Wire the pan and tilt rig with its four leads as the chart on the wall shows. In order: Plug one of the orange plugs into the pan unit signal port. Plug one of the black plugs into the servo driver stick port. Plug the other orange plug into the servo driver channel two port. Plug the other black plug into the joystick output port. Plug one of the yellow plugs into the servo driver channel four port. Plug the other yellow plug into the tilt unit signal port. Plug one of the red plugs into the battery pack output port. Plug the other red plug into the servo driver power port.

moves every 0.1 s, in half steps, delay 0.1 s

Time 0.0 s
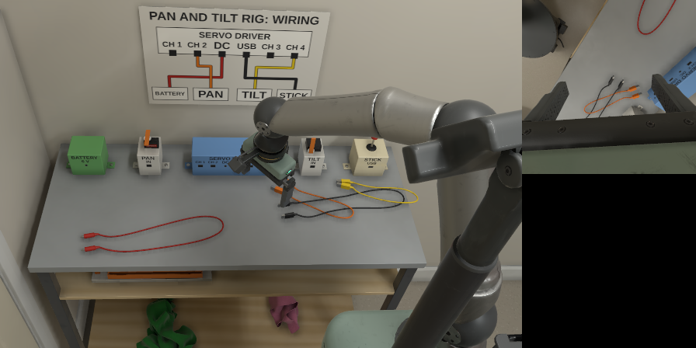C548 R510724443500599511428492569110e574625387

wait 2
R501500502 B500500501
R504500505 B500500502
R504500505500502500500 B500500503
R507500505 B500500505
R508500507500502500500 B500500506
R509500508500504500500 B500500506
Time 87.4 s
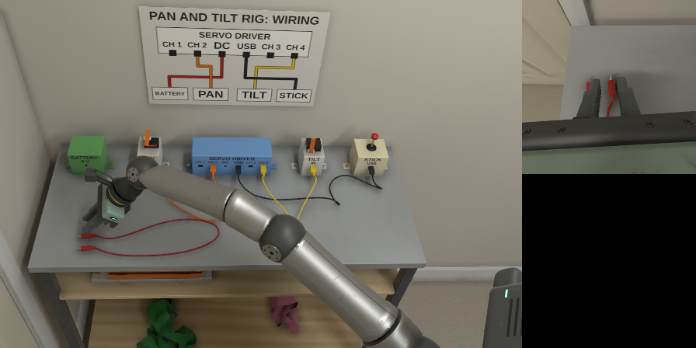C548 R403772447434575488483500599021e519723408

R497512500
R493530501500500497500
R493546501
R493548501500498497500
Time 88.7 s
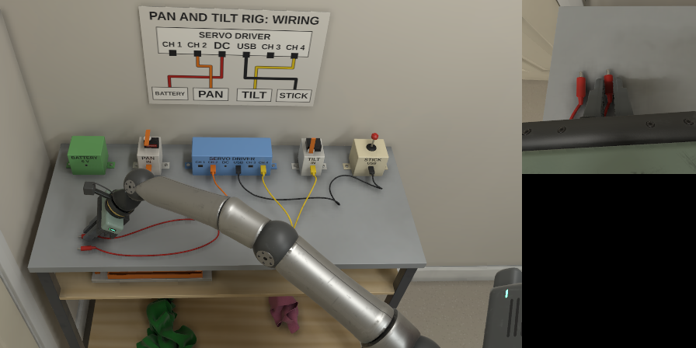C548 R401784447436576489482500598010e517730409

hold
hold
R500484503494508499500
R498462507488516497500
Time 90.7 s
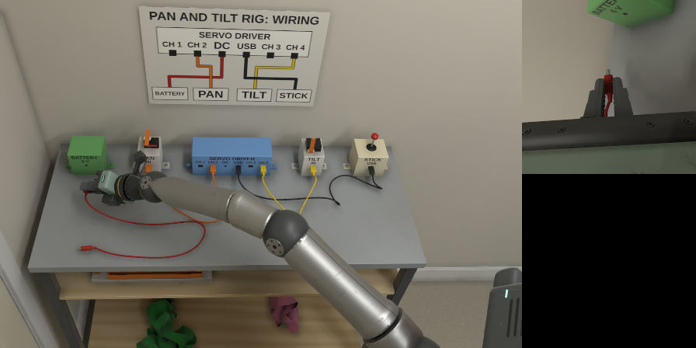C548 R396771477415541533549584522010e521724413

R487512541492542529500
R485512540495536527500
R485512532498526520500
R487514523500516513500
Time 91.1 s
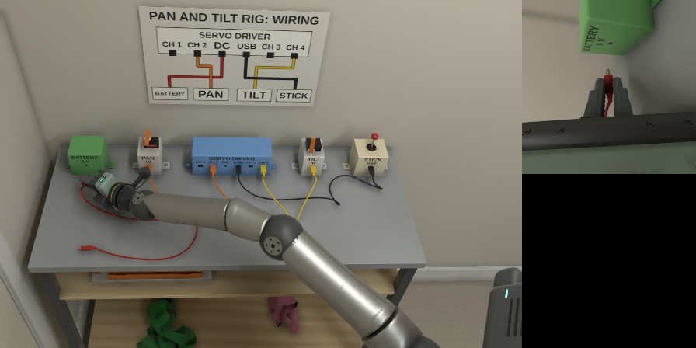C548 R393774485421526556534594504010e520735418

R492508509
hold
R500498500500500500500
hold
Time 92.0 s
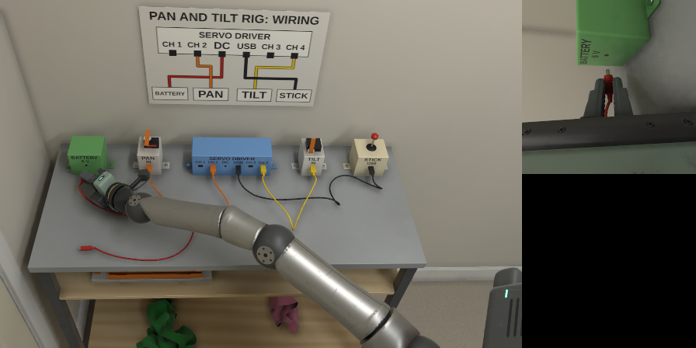C548 R392775490423523560530595502010e517744417

R497498515
R499498511
R501500512
R504500515
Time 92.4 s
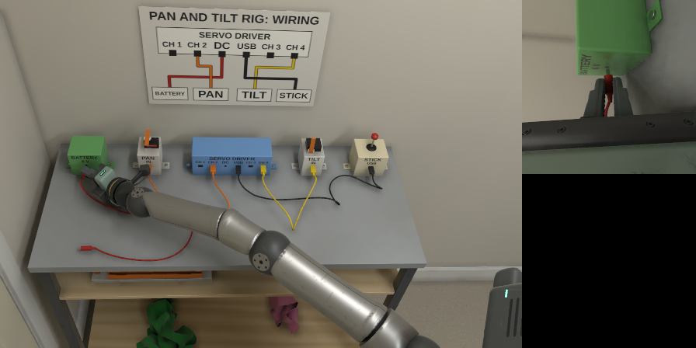C548 R391775494423523560530595502010e515748416

R504500518
R508500519
R509500521
R510500525
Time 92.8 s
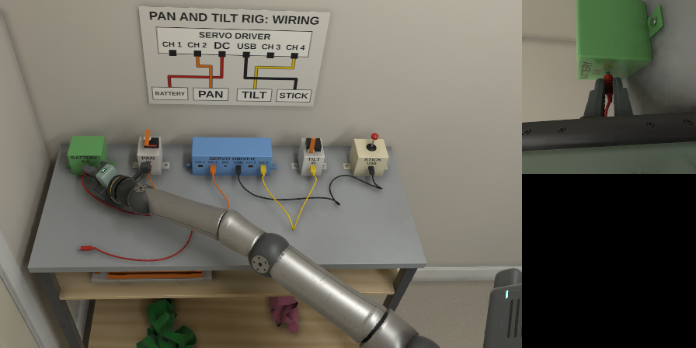C548 R392775495422523559530595502010e515751416

R509500524
R508500519
hold
hold
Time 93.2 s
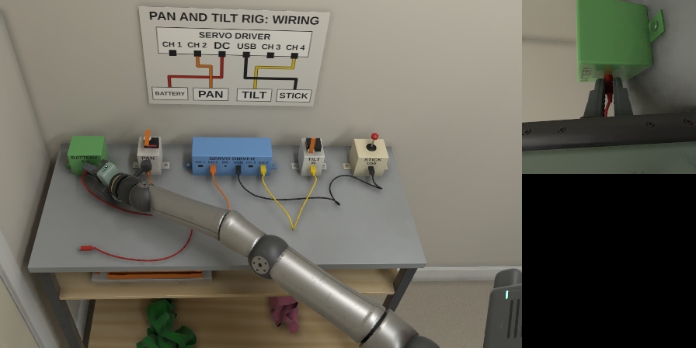C548 R392775496422523558530595503010e515754417

hold
R502502506
R498502497
R498502497
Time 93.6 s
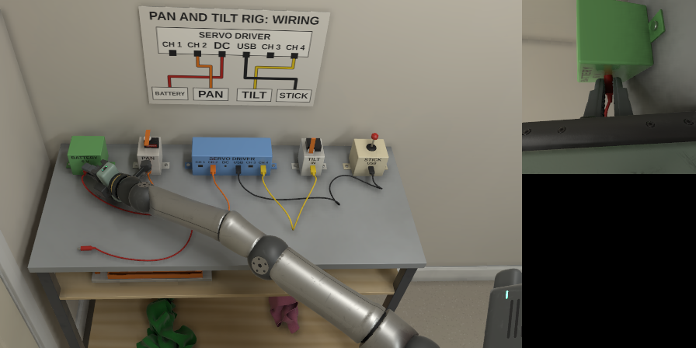C548 R392775496422523558530595502010e515754416

hold
hold
R499500498500500500512
hold
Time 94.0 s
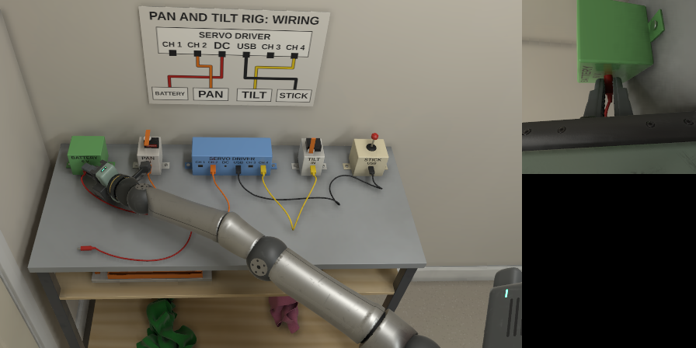C548 R392775496423523560530595502010e514754416

hold
hold
R501498494
R504494489e505458496
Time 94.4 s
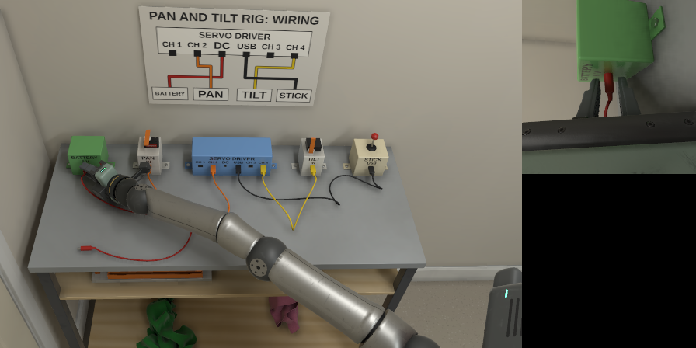C548 R391775496423523560530595502022e514754416

R514492489e508436494
R520494490e509434493
R523492490e515440496
R524488486e525442509
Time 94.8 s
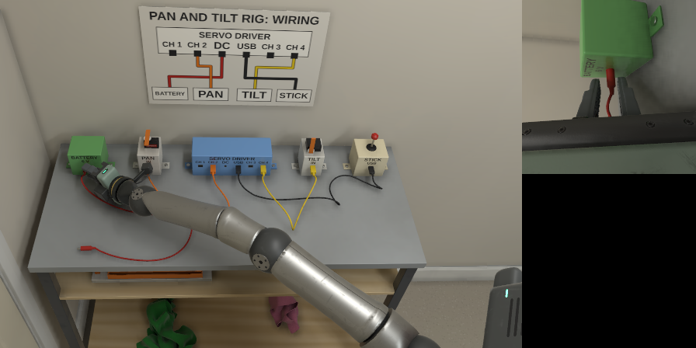C548 R394774494423523560530595503022e516742415

R519480480499496496500e528444506
R506468469500486490500
R502464458502474480500
R503468446505462471500
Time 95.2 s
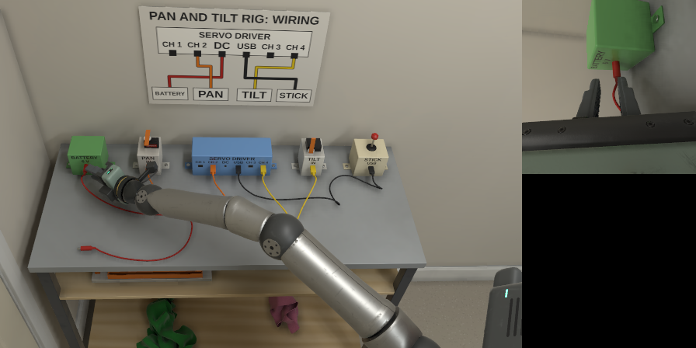C548 R397769489421525556533594504022e521730415

R503474436506454465500
R505484435509450463500
R506490437514450463500
R508496435517450464500
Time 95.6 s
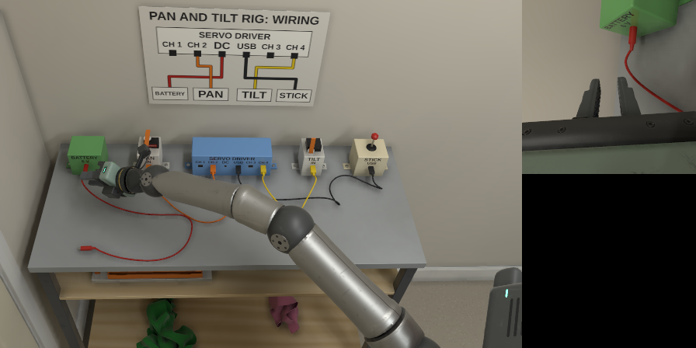C548 R398763476415544531551583523022e524720412

R508498435518450465500
R508502440521450468500
R510506441523450471500
R510506441527450473500
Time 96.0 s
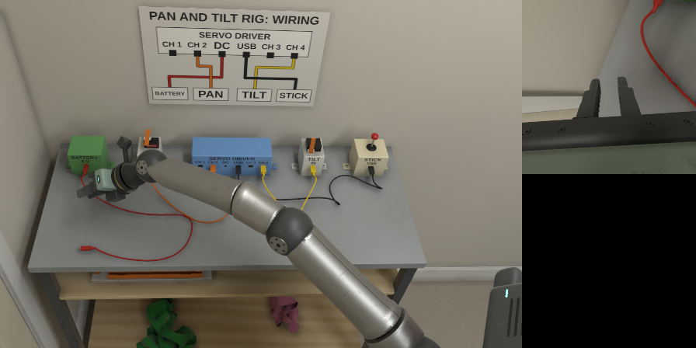C548 R400763462423563507556562555022e522720410

R510510441529450475500
R509512444531452478500
R509514450534452481500
R507516451535452483500
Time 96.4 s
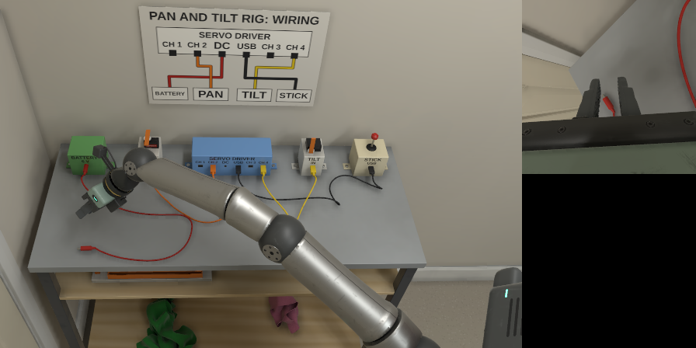C548 R402765449436576496538537585022e519722407

R508522458534454486500
R507522464531458491500
R504522476525468496500
R502524486518480496500
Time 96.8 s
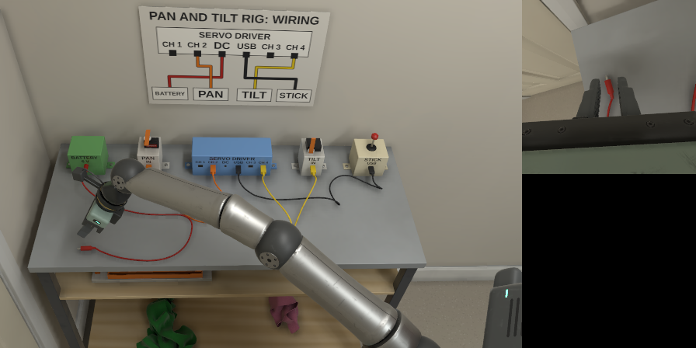C548 R404769439445584496507509599022e517721403

R501516492509488498500
R500506497504496499500
R501500502
hold
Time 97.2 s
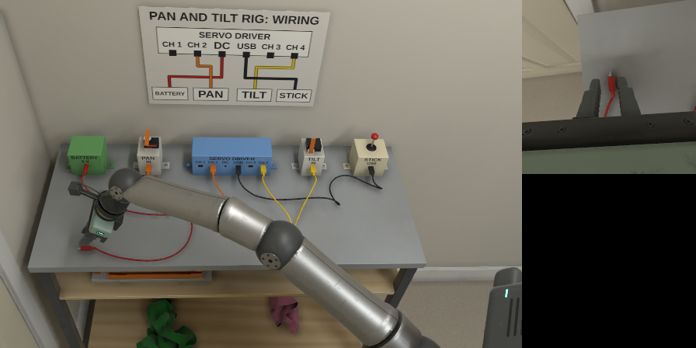C548 R404772437447585498497500600022e517719401

hold
hold
R496522501498496501500
R494542502498492501500
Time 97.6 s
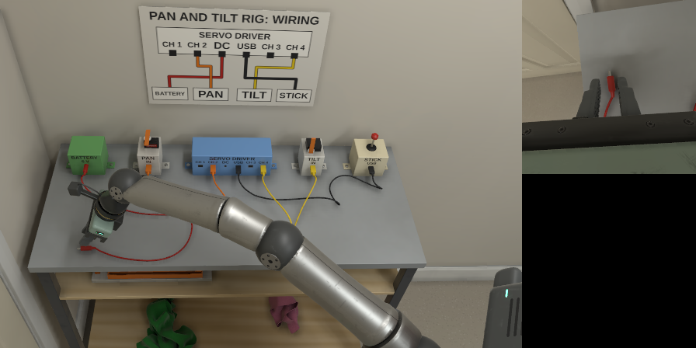C548 R404773437447585498497500600022e517719401

R494550502500492500500
R496544498501492502500
R497532500
R501518502
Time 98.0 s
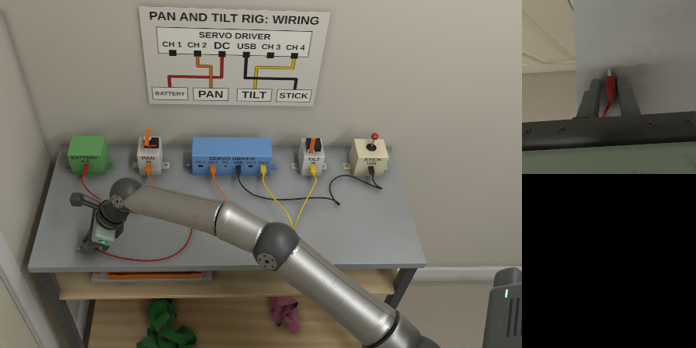C548 R403783437447585495491500600022e516724404

R500508500
hold
hold
R500504500499500498478
hold
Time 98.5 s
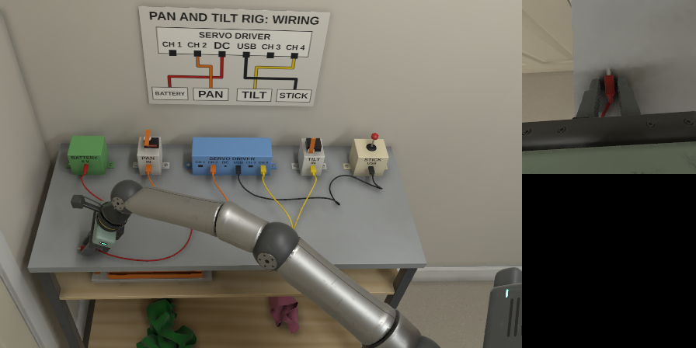C548 R403784438446584495491500600022e516724404

hold
hold
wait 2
R507478502500504500500
R517452509500512500500
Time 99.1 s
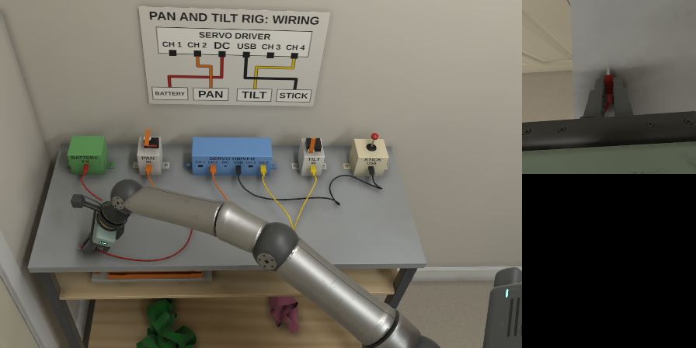C548 R403784438447584495491500600010e516725404

R542432528500528500500
R566434542499544498500e545406467
R585442553500550500500
R592458555502550499500
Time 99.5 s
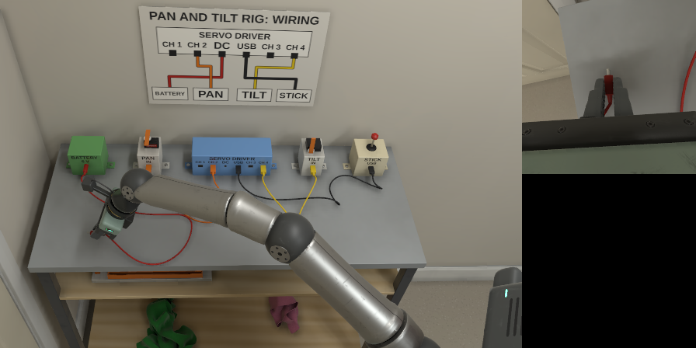C548 R412772443447584506512501599010e523709400

R597472561500550497500
R600480562500550497500
R601488563500550500500
R600492562500550500500
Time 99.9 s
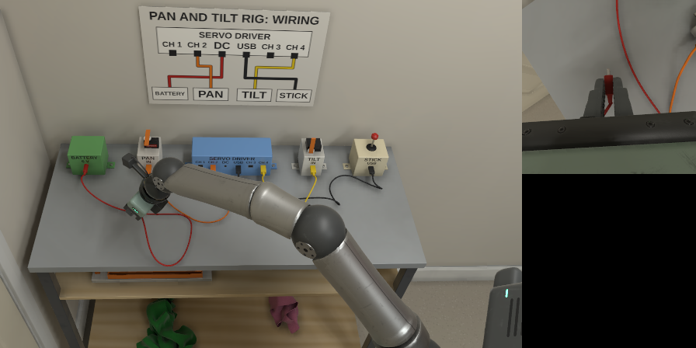C548 R433765457453585525548501587010e534694392

R598498563500550497500
R599504564500550497500
R599508564502550499500
R599512564502550499500
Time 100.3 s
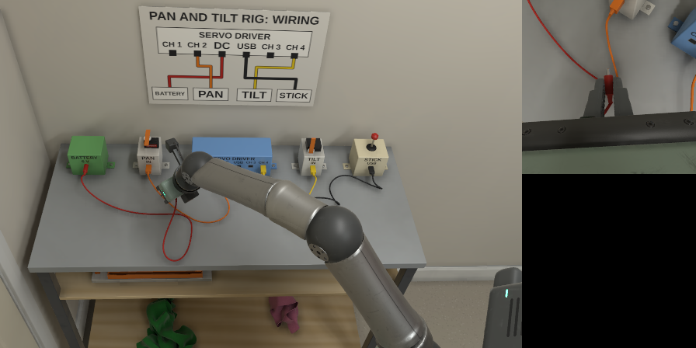C548 R456764471466585541578501563010e539688387

R595518565500550500500
R590524566500548500500
R578532563500546497500
R560536557502540499500
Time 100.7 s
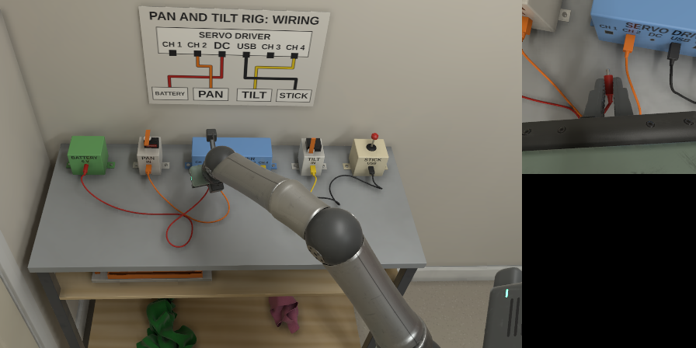C548 R477768485484585551596501529010e537689386

R538534544500526500500
R519526531500514500500
R507516515
hold
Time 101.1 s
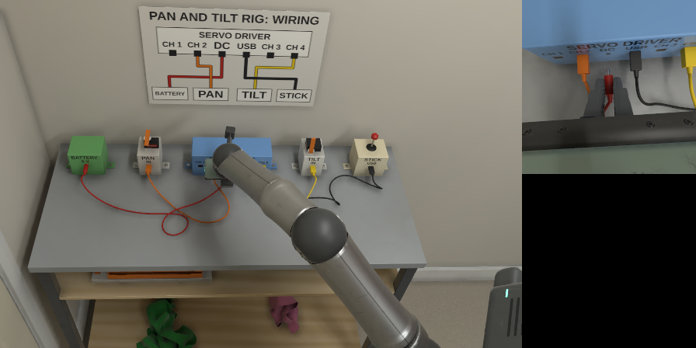C548 R487775495496585553600501507010e532695391

R499500498500500500500
R499500498
hold
hold
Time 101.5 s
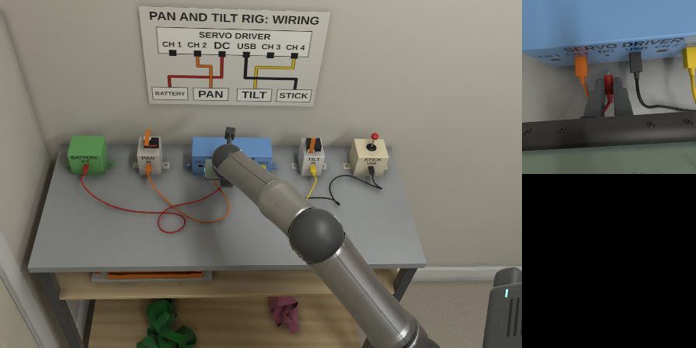C548 R487775496496585553600500507010e532695391

R499500511
R497500522
R499500521
R498498514
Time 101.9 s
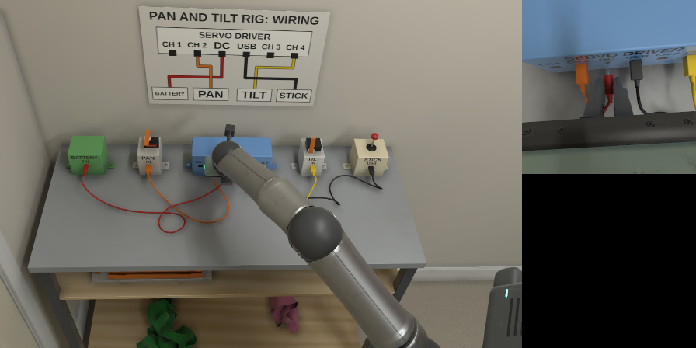C548 R487776499496585553600500507010e531696393

R501500512
R503502513
R501502514
R501502514
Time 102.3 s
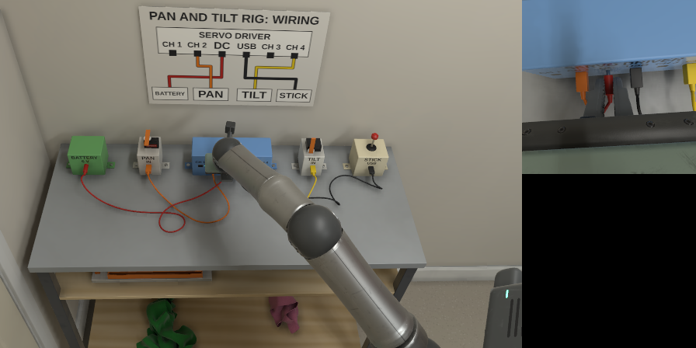C548 R487775501496585553600500507010e531697395

R501502517
R500502520
R502502519
hold
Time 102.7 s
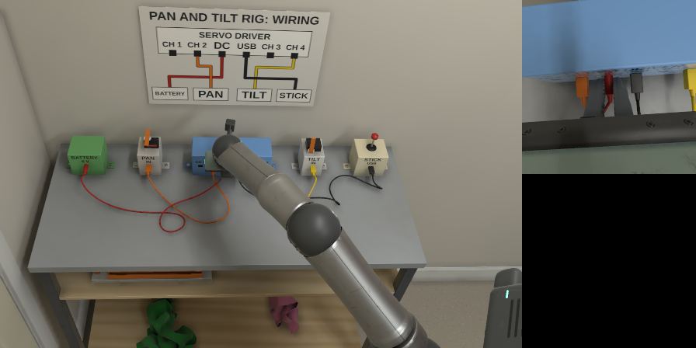C548 R487775502496585552600500507010e531698397

hold
R501502504
R499502498
R500502497
hold
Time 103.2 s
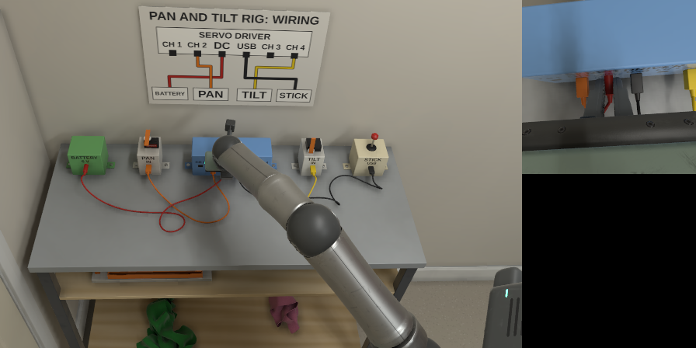C548 R487775502496585553600501507010e531698396

hold
R500502497500500500512
hold
R499500498
hold
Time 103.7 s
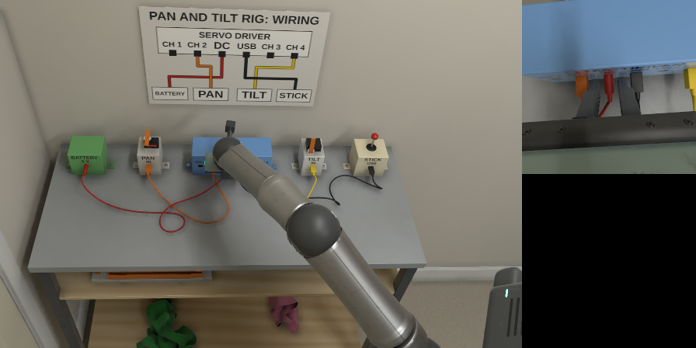C548 R487776502496584554600501507022e531698396

R502492496
R501476489
R503462478497500500500
R504456466494500499500
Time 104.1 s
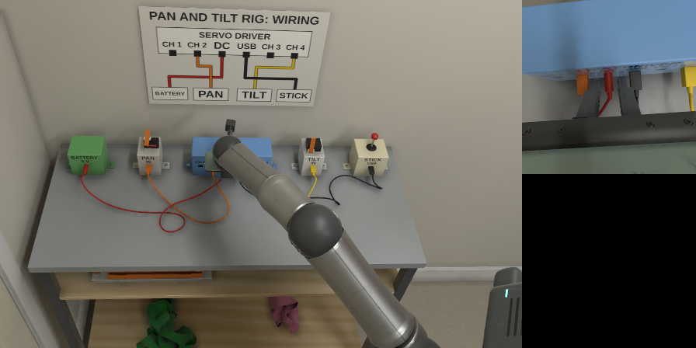C548 R487773501496584554600501507022e532697394

R503448449492502499500
R494436428489502499500
R487434419486500498500
R482442422483500498500
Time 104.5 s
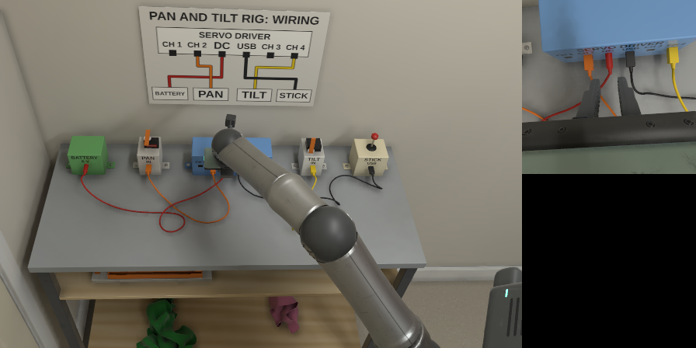C548 R487761489496587548600501506022e537689387

R482456435486500498500
R486470453489500499500
R492484471492500499500
R497494490
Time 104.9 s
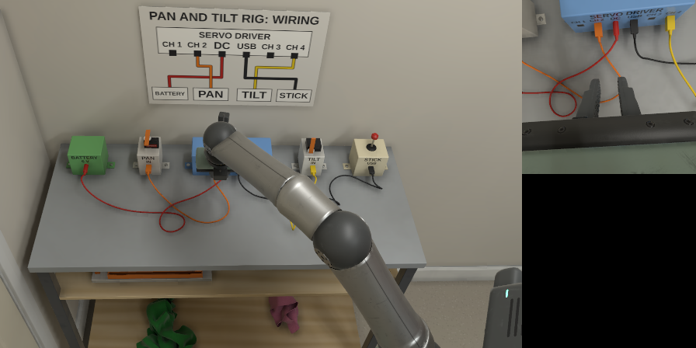C548 R483751475497592539600500506022e541685382

hold
hold
hold
hold
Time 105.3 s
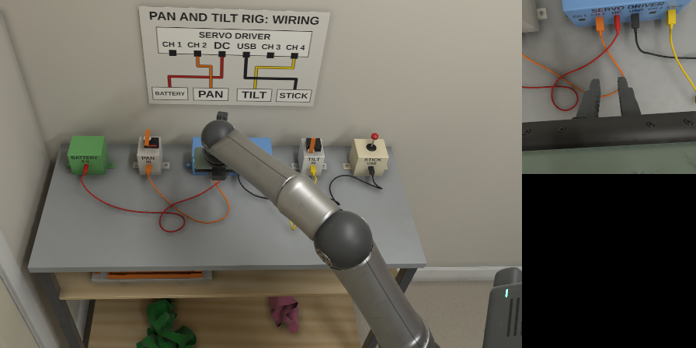C548 R483750474497593538600500506022e541685382

hold
hold
hold
hold
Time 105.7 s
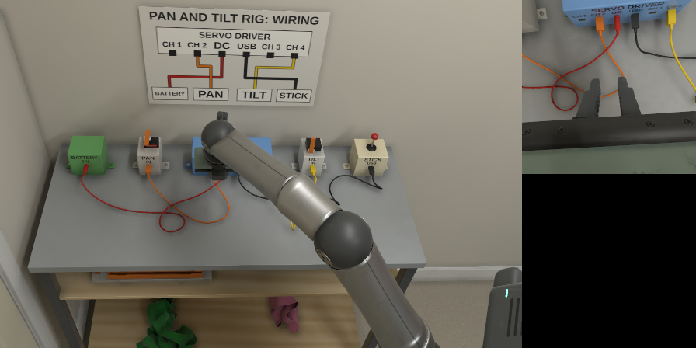C548 R483750474497593538600500506022e541685382

hold
hold
hold
hold
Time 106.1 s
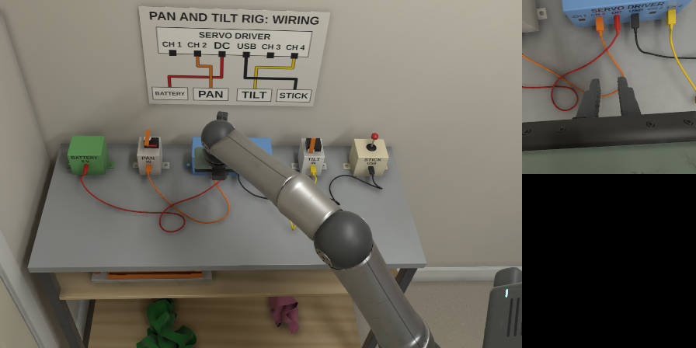C548 R483750474497593538600500506022e541685382

done
